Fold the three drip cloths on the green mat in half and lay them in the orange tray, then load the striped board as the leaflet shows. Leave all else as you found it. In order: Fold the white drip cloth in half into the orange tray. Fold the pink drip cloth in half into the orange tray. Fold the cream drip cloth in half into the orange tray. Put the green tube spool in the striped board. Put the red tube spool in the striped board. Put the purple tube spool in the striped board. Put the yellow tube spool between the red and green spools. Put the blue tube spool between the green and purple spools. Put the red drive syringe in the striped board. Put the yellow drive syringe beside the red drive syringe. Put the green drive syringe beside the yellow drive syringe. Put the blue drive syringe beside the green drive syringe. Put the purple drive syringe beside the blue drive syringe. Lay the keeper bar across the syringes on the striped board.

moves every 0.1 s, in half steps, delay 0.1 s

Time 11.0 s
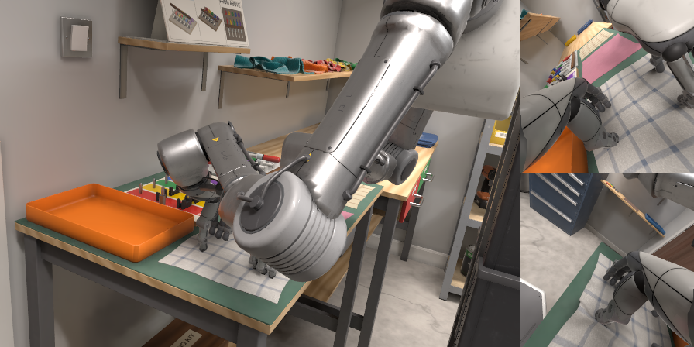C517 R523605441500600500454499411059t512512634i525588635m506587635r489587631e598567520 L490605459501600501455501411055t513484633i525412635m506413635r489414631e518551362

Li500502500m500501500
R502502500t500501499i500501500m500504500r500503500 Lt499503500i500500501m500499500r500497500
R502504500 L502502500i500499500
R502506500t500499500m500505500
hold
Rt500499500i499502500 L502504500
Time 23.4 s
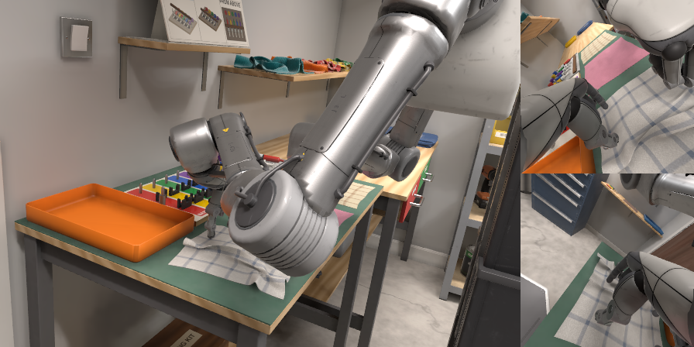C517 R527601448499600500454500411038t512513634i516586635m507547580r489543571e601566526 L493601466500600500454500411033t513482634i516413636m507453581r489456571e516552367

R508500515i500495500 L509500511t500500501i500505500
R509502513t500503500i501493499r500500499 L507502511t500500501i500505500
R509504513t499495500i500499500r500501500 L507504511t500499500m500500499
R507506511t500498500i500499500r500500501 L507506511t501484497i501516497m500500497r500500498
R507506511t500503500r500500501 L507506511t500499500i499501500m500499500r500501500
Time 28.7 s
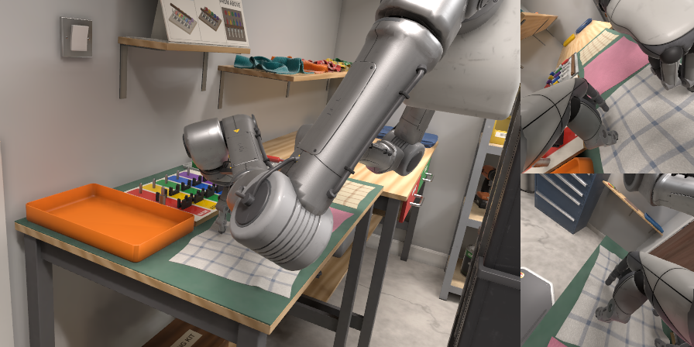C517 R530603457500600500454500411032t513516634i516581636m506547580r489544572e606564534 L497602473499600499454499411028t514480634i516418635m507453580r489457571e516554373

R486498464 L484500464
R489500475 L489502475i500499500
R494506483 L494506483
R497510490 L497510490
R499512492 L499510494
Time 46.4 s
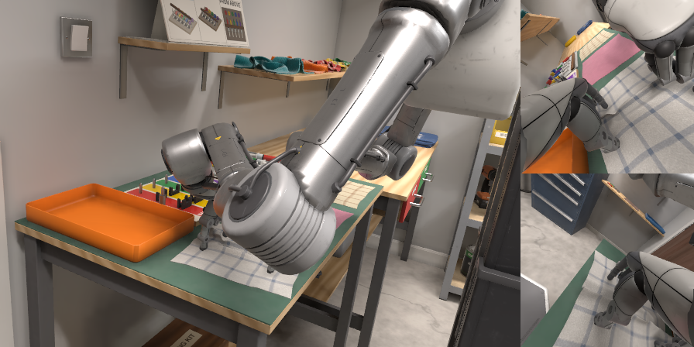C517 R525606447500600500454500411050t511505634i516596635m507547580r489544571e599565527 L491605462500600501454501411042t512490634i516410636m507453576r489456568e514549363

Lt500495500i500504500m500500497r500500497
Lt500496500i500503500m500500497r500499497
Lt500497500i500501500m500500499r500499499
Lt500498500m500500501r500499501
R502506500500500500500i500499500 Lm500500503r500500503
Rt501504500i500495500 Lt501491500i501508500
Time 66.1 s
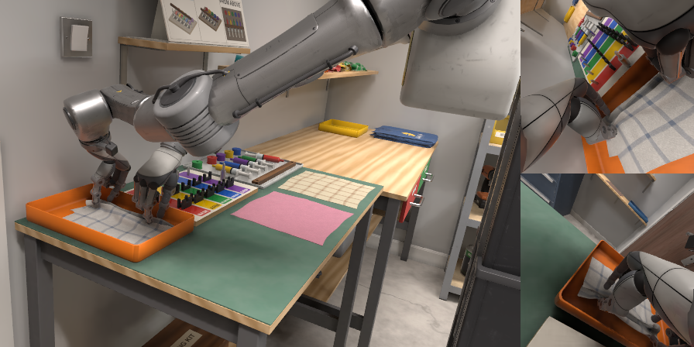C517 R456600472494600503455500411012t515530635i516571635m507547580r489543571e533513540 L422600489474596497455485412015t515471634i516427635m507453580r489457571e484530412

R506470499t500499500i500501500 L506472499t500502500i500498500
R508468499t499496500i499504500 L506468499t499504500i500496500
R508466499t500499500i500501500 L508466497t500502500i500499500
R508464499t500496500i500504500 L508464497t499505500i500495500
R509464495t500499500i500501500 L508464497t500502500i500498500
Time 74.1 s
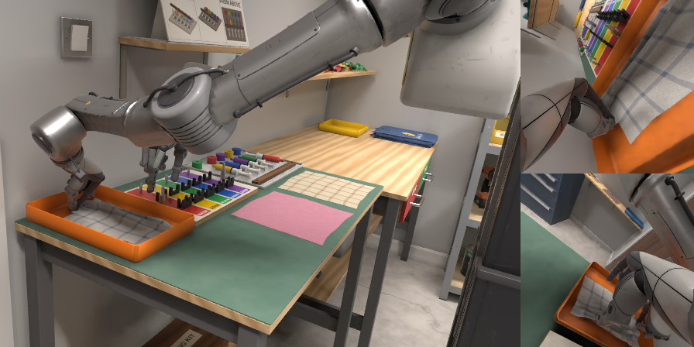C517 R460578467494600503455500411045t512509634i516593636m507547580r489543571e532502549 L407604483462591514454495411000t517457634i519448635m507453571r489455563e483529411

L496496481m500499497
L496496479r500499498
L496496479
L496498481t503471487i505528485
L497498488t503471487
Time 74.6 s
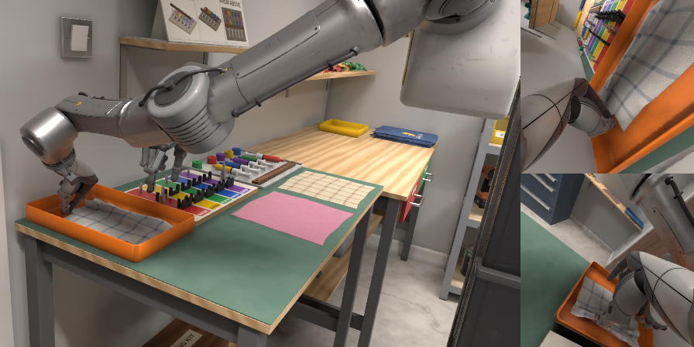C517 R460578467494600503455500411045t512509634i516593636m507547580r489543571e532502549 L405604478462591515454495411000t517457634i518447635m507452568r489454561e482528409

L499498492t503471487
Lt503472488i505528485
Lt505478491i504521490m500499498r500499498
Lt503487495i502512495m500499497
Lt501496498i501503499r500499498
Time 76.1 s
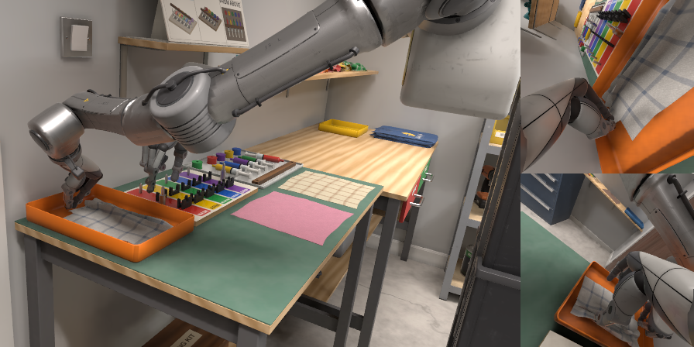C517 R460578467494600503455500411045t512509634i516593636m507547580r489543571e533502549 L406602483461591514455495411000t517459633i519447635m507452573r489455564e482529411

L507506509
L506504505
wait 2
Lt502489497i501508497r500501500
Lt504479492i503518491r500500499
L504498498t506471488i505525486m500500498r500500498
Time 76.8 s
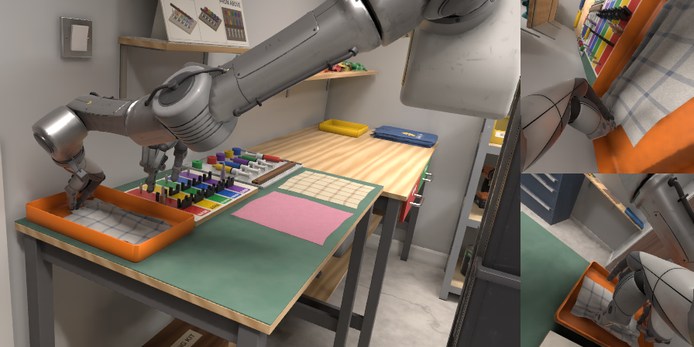C517 R460578467494600503455500411045t512509634i516593636m507547580r489543571e532502549 L407604485461591514455495411000t517459633i519448635m507453573r489455565e483529413

Lt506473488i505522487m500500497r500499497
L504498500t504480492i504518491m500500497r500499497
Lt505478491i505521489m500500497r500499497
L504498500t503486495i503514494m500500497r500499497
L504500500t502488496i502512495m500499498
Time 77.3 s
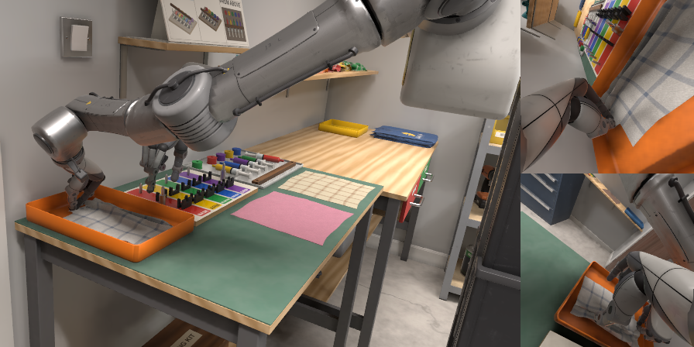C517 R460578467494600503455500411045t512509634i516593636m507547580r489543571e532502549 L407604485461591514455495411000t517457633i518447635m507453570r489454561e483528413

Lt502487496i501513495
Lt503484495i499516493
R502498500 L504500498t504480493i503519491r500500501
Lt502476491i504522489
Lt503474489i505525487
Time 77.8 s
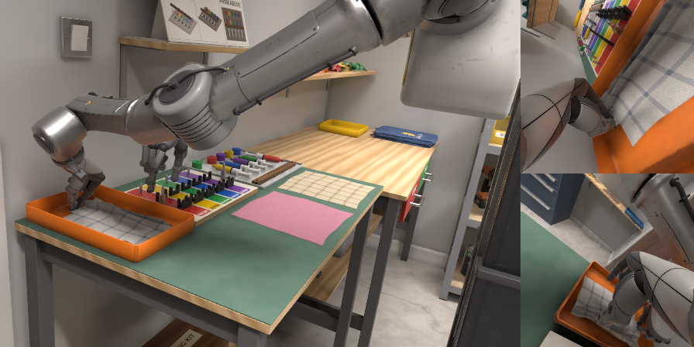C517 R460578467494600503455500411045t512509634i516593636m507547580r489543571e532502549 L406604485461591515455495411000t517457634i518447635m507452568r489453560e483528414

Lt503471488i505528486
Lt503471487i505528485
Lt503472487
L508492499t503470487i505529485
L508482497t503470487
L511470495t503474489i505526487
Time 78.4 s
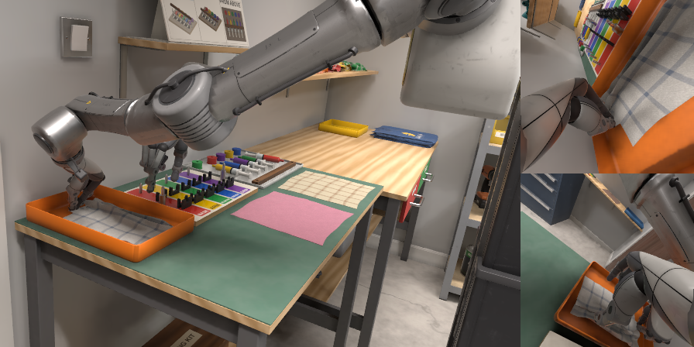C517 R460578467494600503455500411045t512509634i516593636m507547580r489543571e532502549 L407604485461591514455495411000t517457634i519447635m507452568r489453560e483529413

L511458495t503470487i505528485
L513456495t504469486
L512454497t500497500i499498501
L512460499t501496499i499500500m500501505r500502504
L508468497498500500500t501493498i501504499m500501507r500502506
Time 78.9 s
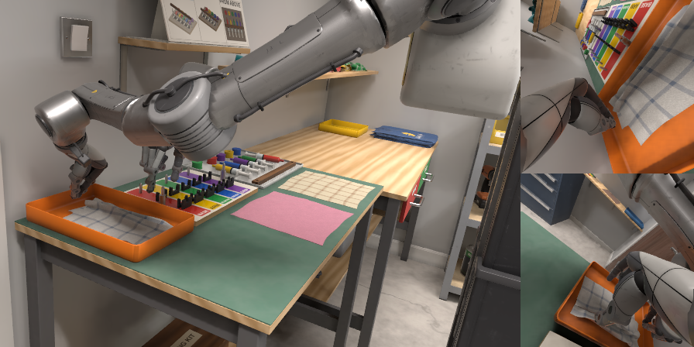C517 R460578467494600503455500411045t512509634i516593636m507547580r489543571e532502549 L409595484461591514455495411000t517457635i518447635m507452568r489453560e483530405

L506480499t502488496i502510497m500501504r500501503
Lt501485495i502513495m500500497r500499497
Lt501495498i500504498m500500497r500499497
Lt500499499i499498500r500500499
Lt500499499i500497501m500500504r500501504
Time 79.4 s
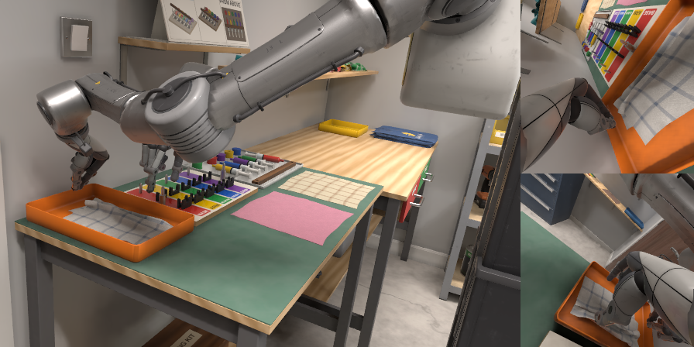C517 R460578467494600503455500411045t512509634i516593636m507547580r489543571e532502549 L409591483461591514455494411000t517458635i518447635m507453571r489454562e483530402

Lt501497499i500498501m500500506r500502506
Lt500499500m500500506r500501506
Lt501493498i499486503m500500507r500501504
Lt505476493i499453501m498492534r500503515
Lt510453480i503423486m497449558r497479550
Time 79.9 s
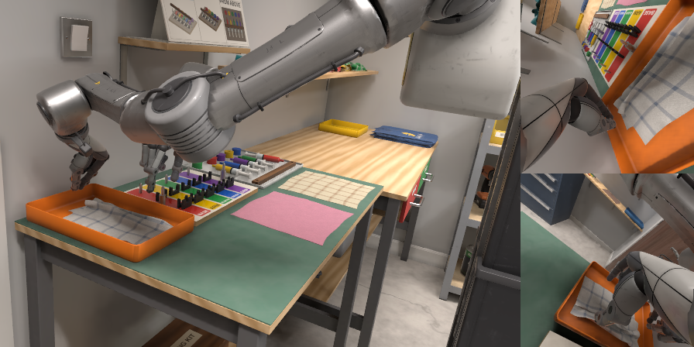C517 R460578467494600503455500411045t512509634i516593636m507547580r489543571e532502549 L409591483461591514455494411000t517457635i518441637m507453578r489456569e483530402

Lt511448471i507423471m497399539r493425556
Lt509461473i510446468m498393500r492390521
Lt505481484i509471476m502432475r495414490
Lt502493493i505490490
Lt500500499i499507507m501501500r500493495
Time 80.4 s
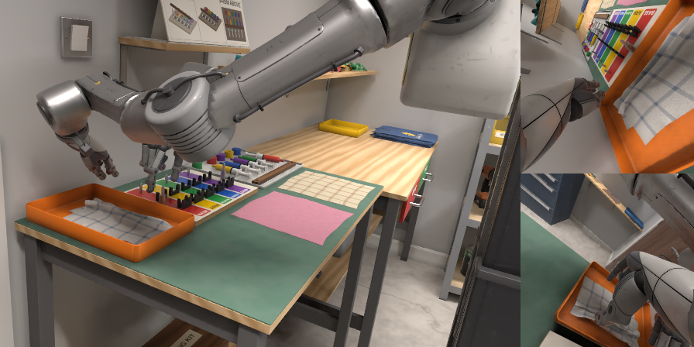C517 R460578467494600503455500411045t512509634i516593636m507547580r489543571e532502549 L409591484461591514454494411037t530399604i526349610m503342618r481357617e483530402

Lt498512501i491539527m499544522r501516510
Lt495530497i490573531m500596509r504573515
Lt493550486i494583518m502603469r507601479
Li499563502m503567447r507581451
Li501532497r504534452
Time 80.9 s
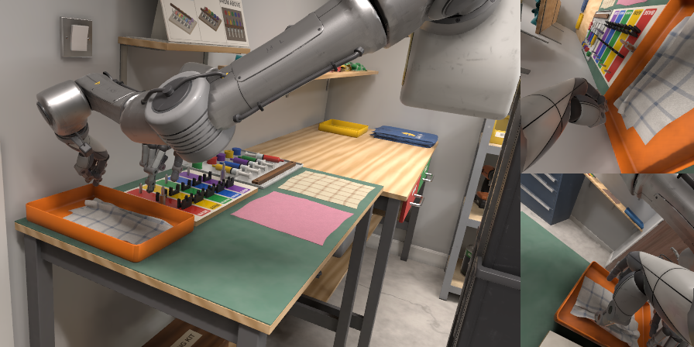C517 R460578467494600503455500411045t512509634i516593636m507547580r489543571e532502549 L409591483461591514455494411000t525427603i517410639m504431622r485423624e483530402

Li500510498
Lt499505497i500505499m500500495r500501493
Lr500500494
L502502500502500498500i501505499
L500508500504500496500
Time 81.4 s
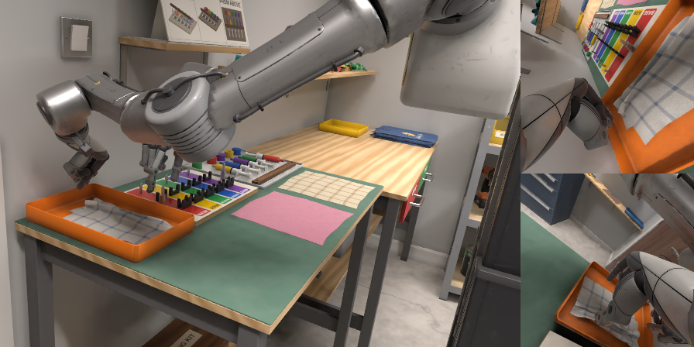C517 R460578467494600503455500411045t512509634i516593636m507547580r489543571e532502549 L409591483461591514455494411000t523451587i518446635m507453581r489457574e483530402

L498518500508500497500
L498524500511500495500
L498528500511500495500
L494528499511500495500
L494528499511500495500
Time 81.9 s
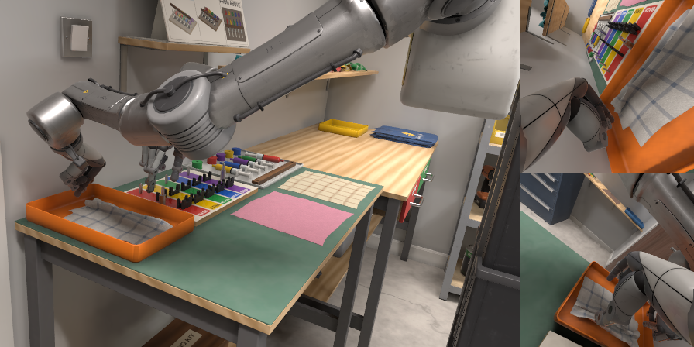C517 R460578467494600503455500411045t512509634i516593636m507547580r489543571e532502549 L408596484465591520454502411000t522453587i519450634m507453580r489457571e483530406

L496524502511500495500
L498520500509500495500
L502514500506500497500
L504506498
hold
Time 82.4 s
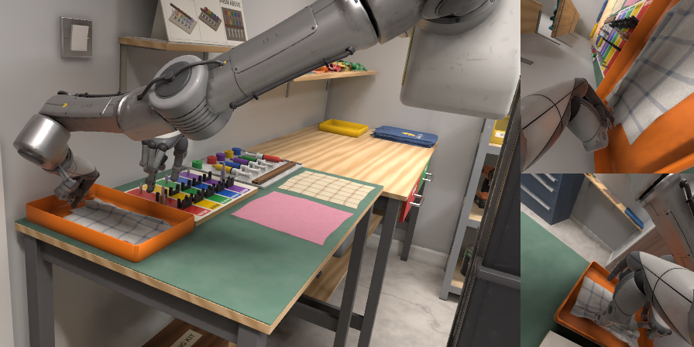C517 R460578467494600503455500411045t512509634i516593636m507547580r489543571e532502549 L406603484469591528455512412000t522453587i519450634m507453580r489457571e481524416

hold
L508494497500500500500
hold
hold
hold
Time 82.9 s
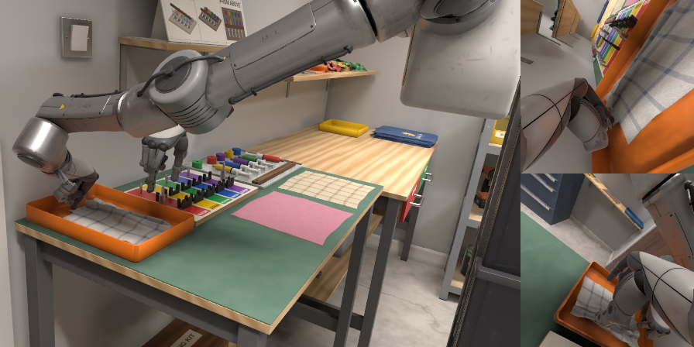C517 R460578467494600503455500411045t512509634i516593636m507547580r489543571e532502549 L406604484469591529455513412000t522453587i519450634m507453580r489457571e480523418

hold
hold
hold
L508496499
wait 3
L506494499
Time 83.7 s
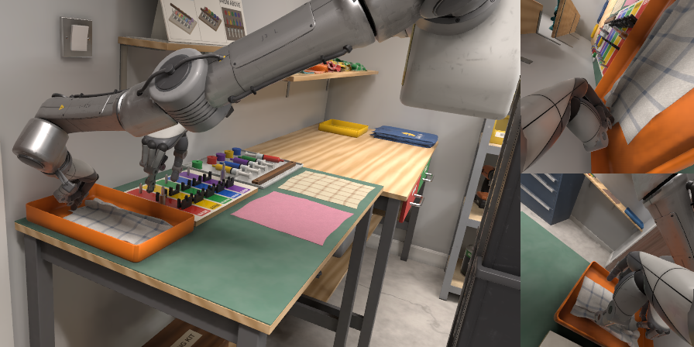C517 R460578467494600503455500411045t512509634i516593636m507547580r489543571e532502549 L406604484469591529455513412000t522453587i519450634m507453580r489457571e480523419

hold
hold
L508494497
L507494491
L505494487
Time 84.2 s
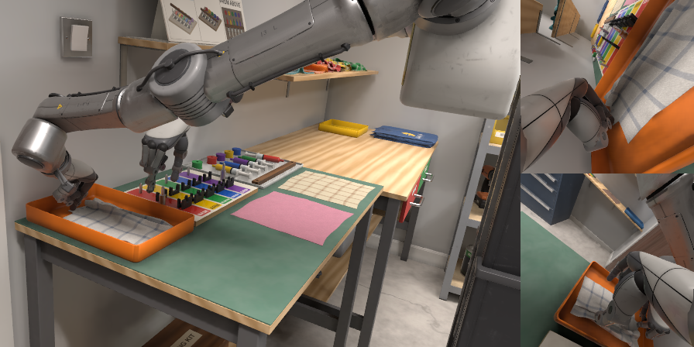C517 R460578467494600503455500411045t512509634i516593636m507547580r489543571e532502549 L405605484469591529455512412000t522453587i519450634m507453580r489457571e479520422

L506492485
L504492484i499498501
L504494484
L504492484
L506492485
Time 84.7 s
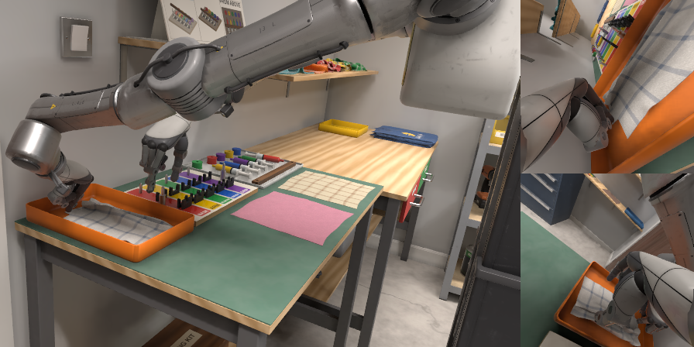C517 R460578467494600503455500411045t512509634i516593636m507547580r489543571e532502549 L404604481469591529455513412000t522453587i519448634m507453580r489457571e478518422

L507492489
hold
hold
hold
L508486499e505520472
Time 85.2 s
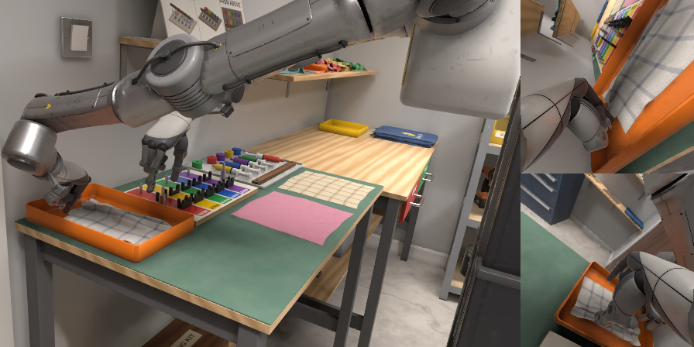C517 R460578467494600503455500411045t512509634i516593636m507547580r489543571e532502549 L403604479469591529455512412000t522453587i518448635m507453580r489457571e478518422

L510476499e516542441
L518468498e520548428
L522460500500500502500
L525460507498500502500
L527462511494500499500
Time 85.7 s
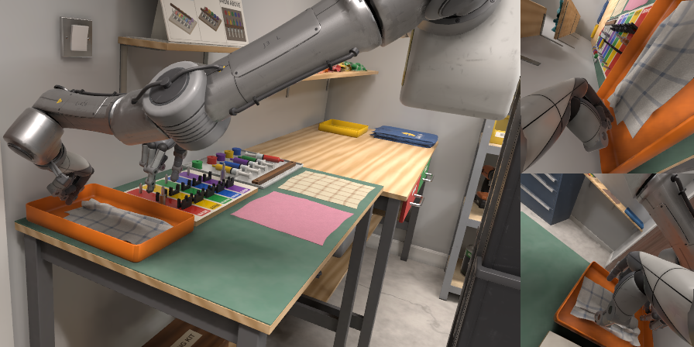C517 R460578467494600503455500411045t512509634i516593636m507547580r489543571e532502549 L406598479469591528455511412000t522453587i518448635m507453580r489457571e481527407

L531464515490500497500
L534466518486500496500
L536472516486500496500
L534476516488500497500
L531482515490502497500
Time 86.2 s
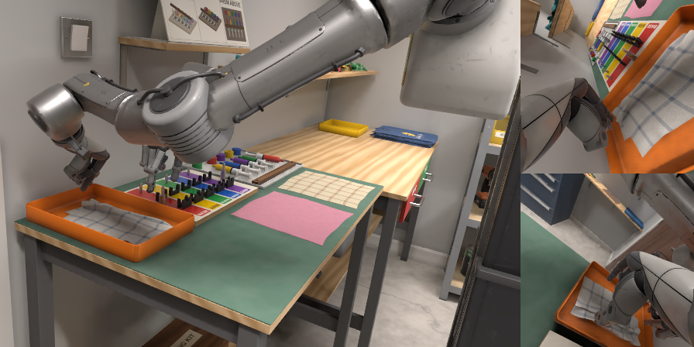C517 R460578467494600503455500411045t512509634i516593636m507547580r489543571e532502549 L413591482471594518455503411000t522453587i518448635m507453580r489457571e482530400

L525488513492502497500
L515494508
hold
hold
L504496500
hold
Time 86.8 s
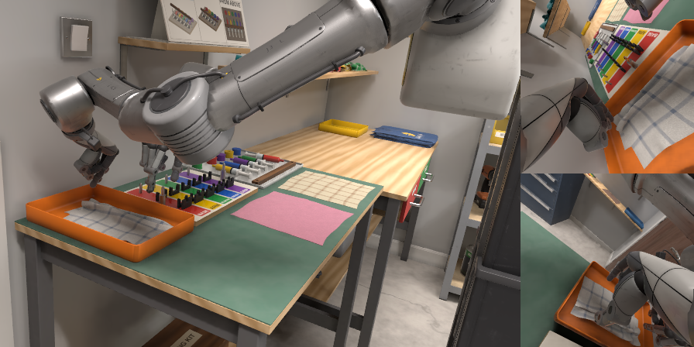C517 R460578467494600503455500411045t512509634i516593636m507547580r489543571e532502549 L417589484473595514454500411000t522453587i518448635m507453580r489457571e483530400

Lt499499508i499491503
Lt496506529i497473505
Lt491530545i498453502
Lt488555536i499454498
Lt490550517i500470496
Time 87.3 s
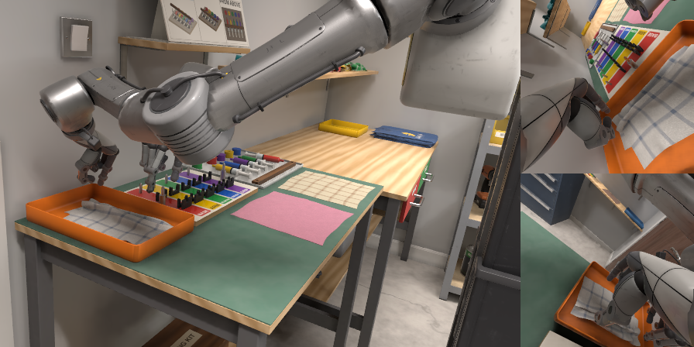C517 R460578467494600503455500411045t512509634i516593636m507547580r489543571e532502549 L417589484473595514454500411019t516468626i516414639m507453580r489457571e483530400

Lt495527502
Lt498509499i500492498
Lt499503500
Lt499503499
hold
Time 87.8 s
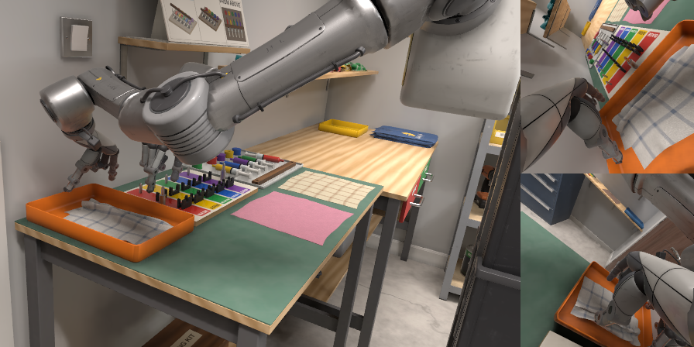C517 R460578467494600503455500411045t512509634i516593636m507547580r489543571e532502549 L417589484473595514454500411072t509509633i516388634m507453580r489457571e483530400

Lt500501500
hold
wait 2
Lt500497501i500506501
Lt501495501i500507501
hold
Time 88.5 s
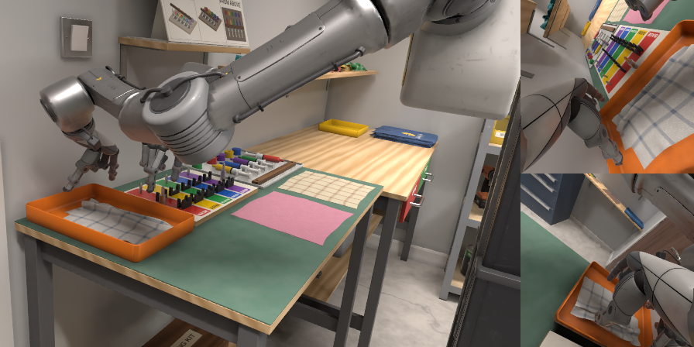C517 R460578467494600503455500411045t512509634i516593636m507547580r489543571e532502549 L417589484473595514454500411073t509509633i516390635m507453580r489457571e483530400

Lt501496500
Lt500497501i500505501
Lt500501499i500500501
Lt500499500i500502500
L502498500t500498499
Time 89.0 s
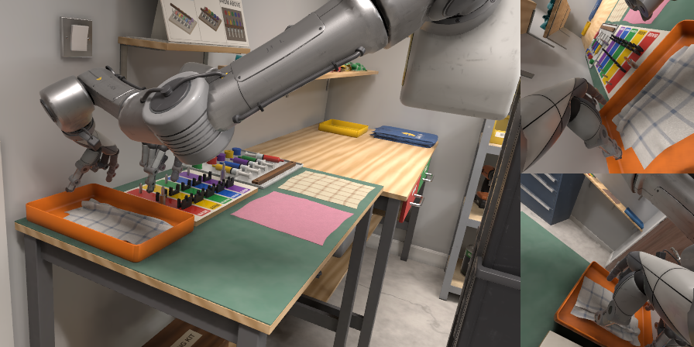C517 R460578467494600503455500411045t512509634i516593636m507547580r489543571e532502549 L417589484473595514454500411063t510504635i516397636m507453580r489457571e483530400

Lt500496500
Li500502500
L504498502t500501500i500499500
Lt500498500i500502500
Lt500490501i500510501m500500498r500499498
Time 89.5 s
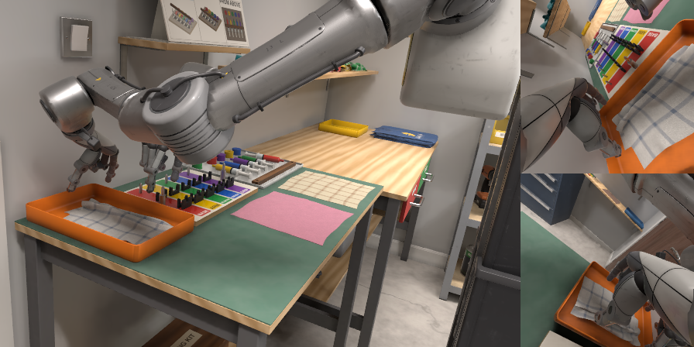C517 R460578467494600503455500411045t512509634i516593636m507547580r489543571e532502549 L417589484473595514454500411060t510501634i516398636m507453580r489457571e482530400

Lt500499500i500501500m500501500r500499500
L502498500t500499500i500501500r500500501
L502500500t500500499i500500499m500500501
L502500502i500502499
L504500502t500497500i500503500
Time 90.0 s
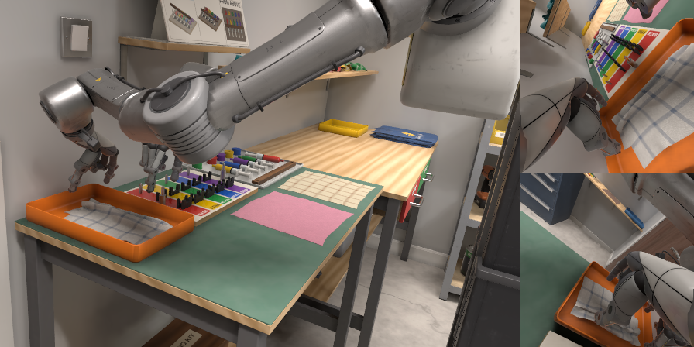C517 R460578467494600503455500411045t512509634i516593636m507547580r489543571e532502549 L417590484473595514454500411052t511496634i516404636m507453580r489457572e482530400

L502500502t501496500i500505500
L502502502t501495500i500506500
L502502502t501494500
L502502502i500505500
L502502502t501495500i500505500
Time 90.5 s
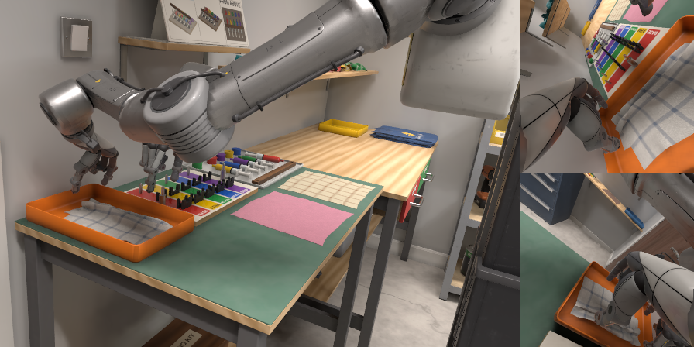C517 R460578467494600503455500411045t512509634i516593636m507547580r489543571e532502549 L416591484473595514454500411042t512490634i516410635m507453580r489457572e482530401

L502502502i500505500
L502502500t501496500i500505500
L502502500t501494500i500505500
L502504502t501492500i500505500
L502504502498500502500t501492500i500505500
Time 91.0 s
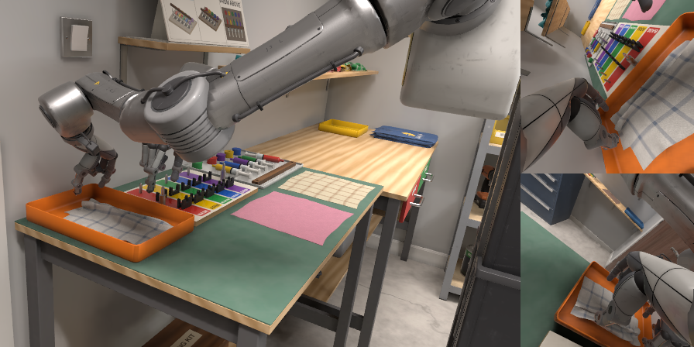C517 R460578467494600503455500411045t512509634i516593636m507547580r489543571e532502549 L416592485473595514454500411031t513483634i516418635m507453580r489457572e482530402

L502506502t501492500i500505500
L502508504t500498500i500505500
L502510504t501497500i500505500
L502512504t501497500i500505500
L502514502i500505500
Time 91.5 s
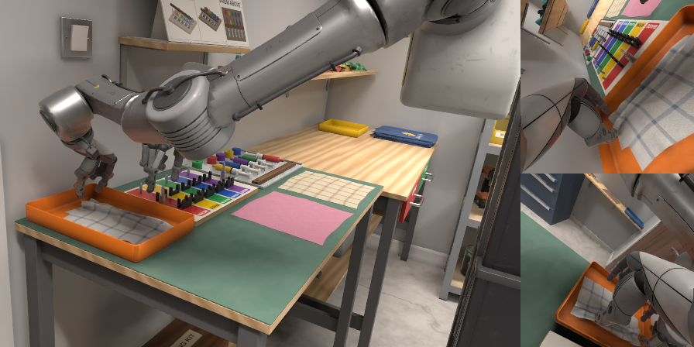C517 R460578467494600503455500411045t512509634i516593636m507547580r489543571e532502549 L415595485472595514454499411020t514475634i517425636m507453580r489457572e483530405

L500514502t501496500i500504500
L500510502t501496500
L502510502
L504510500t500493499i500508498m500500499r500500498
L504510500t500501500i500501500r500500499
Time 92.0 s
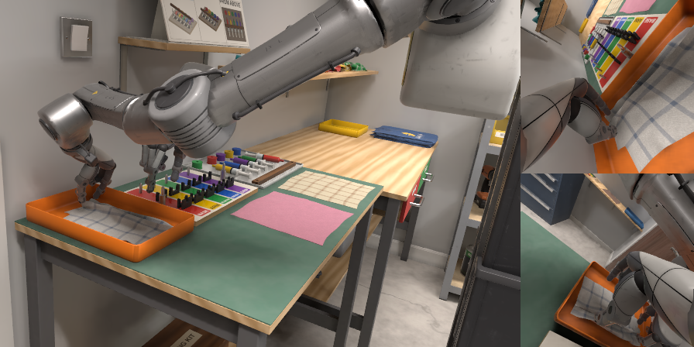C517 R460578467494600503455500411045t512509634i516593636m507547580r489543571e532502549 L415599486472595513454499411012t515469634i517430636m507453580r489457572e483530408

L504508500t500501500i500501500m500500501
L504510500t500502501i500497501m500500501r500500501
L504510500i499498500
L504508500
L504506500
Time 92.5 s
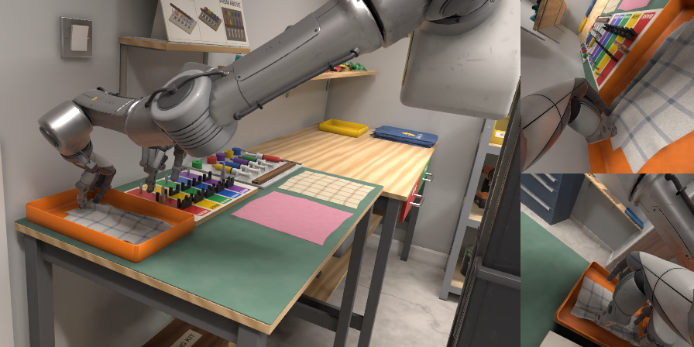C517 R460578467494600503455500411045t512509634i516593636m507547580r489543571e532502549 L415602486472595514454499411011t515469634i517431635m507453580r489457571e483530410

L504504500
hold
hold
L504496498t500498500
Lt501495500i500503500
Lt501494500i500504500
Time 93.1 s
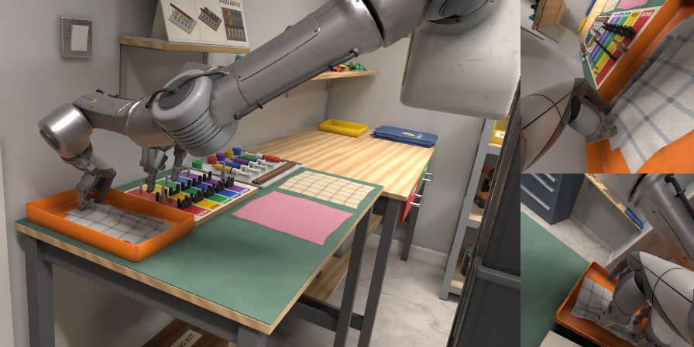C517 R460578467494600503455500411045t512509634i516593636m507547580r489543571e532502549 L414603486472595514454499411011t515468635i516431635m507453580r489457571e483530410

Lt501494500
Lt501495500i501504500
Lt501495500i501504500
Lt501495500i501504500
Lt501495500i500504500
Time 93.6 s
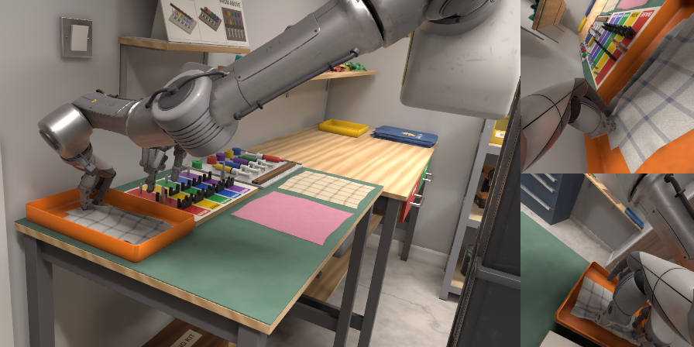C517 R460578467494600503455500411045t512509634i516593636m507547580r489543571e532502549 L414603486472595513454499411000t517460635i517436635m507453580r489457571e483530410

Lt501495500i500504500
Lt501495500i500504500
Lt501494500i501505500
Li501506499
Li501508499
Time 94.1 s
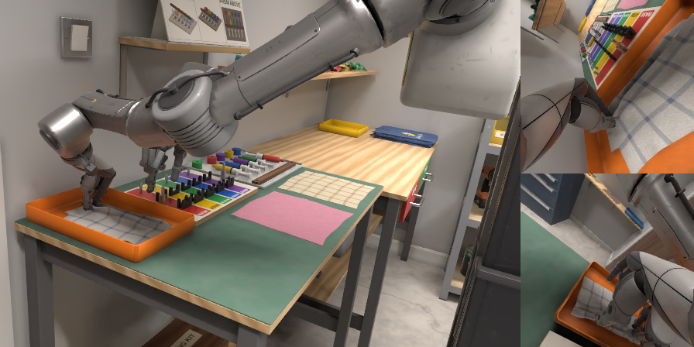C517 R460578467494600503455500411045t512509634i516593636m507547580r489543571e532502549 L415603486472595514454499411000t517456636i517439636m507453580r489457571e483530410

Lt501492497
Lt502485495i502515495m500500497r500500497
Lt503478492i504521492
Lt503477492i504521492m500500496r500500497
Lt502478492m500500497r500500497
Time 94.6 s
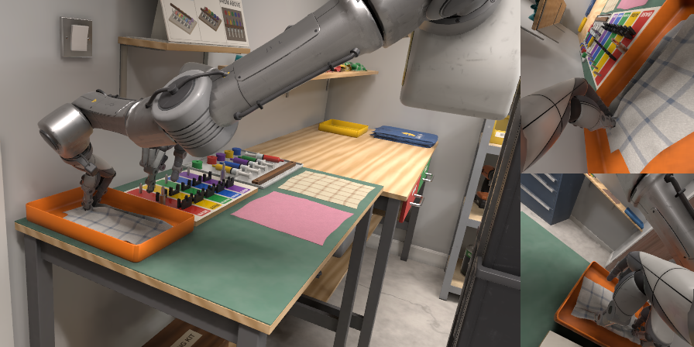C517 R460578467494600503455500411045t512509634i516593636m507547580r489543571e532502549 L414603486472595513454499411000t517455636i520440637m507453578r489457569e483530410

Lt502479492m500500497r500500497
Lt502480492i490515493m500500497r500500497
Lt502480492m500500497r500499497
Lt502481492i493518492m500500497r500499497
Lt502480492i502522491m500500497r500499497
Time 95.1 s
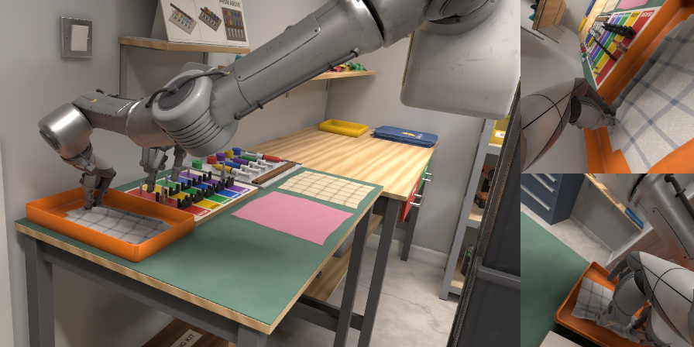C517 R460578467494600503455500411045t512509634i516593636m507547580r489543571e532502549 L415603486472595513454499411000t518453635i519440637m507453573r489456565e483530410

Lt502479492m500500497r500499497
L504496502t502479492m500500497
L505496507t502479492m500499498r500499499
L509496511t502479492m500499498r500499499
L511496513502500500500t502479492m500499499
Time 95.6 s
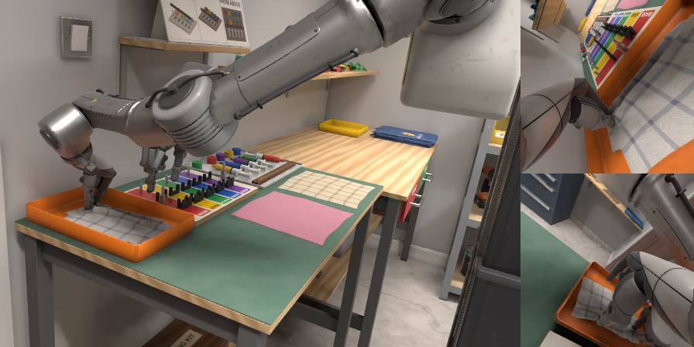C517 R460578467494600503455500411045t512509634i516593636m507547580r489543571e532502549 L415603486472595514454499411000t518454635i517440637m507452569r489455561e483530411

L510496515t502479492
L508496515t502479492
L508496515t503479492
L510496515t503479492
L511496513t503479492
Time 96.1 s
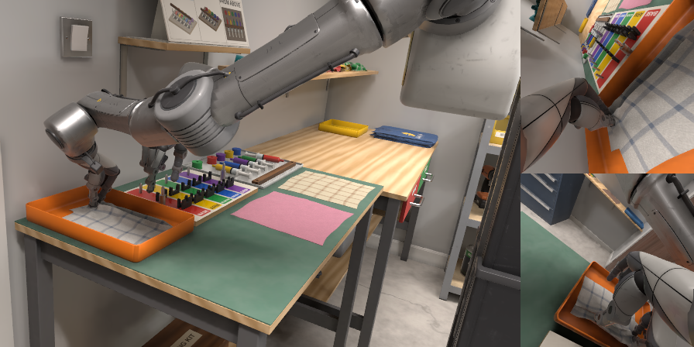C517 R460578467494600503455500411045t512509634i516593636m507547580r489543571e532502549 L416603490472595514454500411000t518454635i517440637m507451568r489454560e484530413

L509496509500500500500t503479492
L506496505t503479492
Lt503479492
Lt503479492
Lt503479492
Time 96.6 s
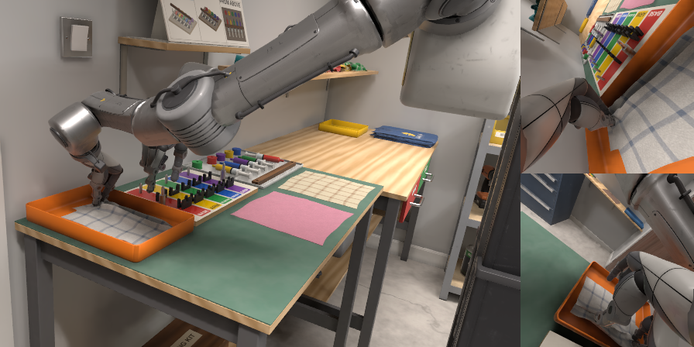C517 R460578467494600503455500411045t512509634i516593636m507547580r489543571e532502549 L417603492472595514454500411000t518454635i517440637m507451568r489454560e484530414

Lt503479492
L502498498t503479492
L501498494t503479492
L501496492t503479492
L499496488t503479492
L498498486t503479492
L496498483t503479492
